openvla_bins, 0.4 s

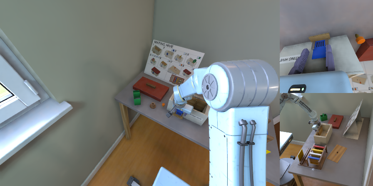R 229 106 724, 11 56 82, -84 -39 37, 49. Base. Camera 640, 0 -70 -72

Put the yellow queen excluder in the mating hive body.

124 127 119 128 128 128 173 128 128 128
